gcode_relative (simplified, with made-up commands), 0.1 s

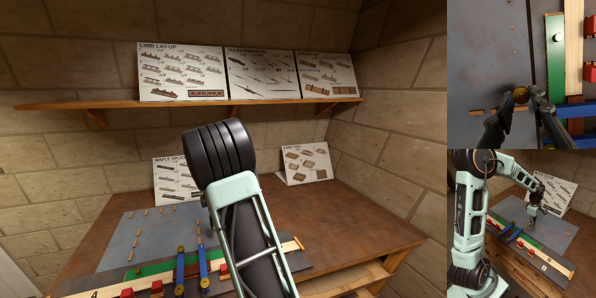R 494 43 113, -1 0 -100, -99 -16 1, 29. Base. Camera 10 114 691, 90 -21 -39, -23 -97 0

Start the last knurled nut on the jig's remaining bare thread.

G91 G1 X-7.7 Y8.6 Z2.1 A0.0 B0.1 C8.1 S18.0
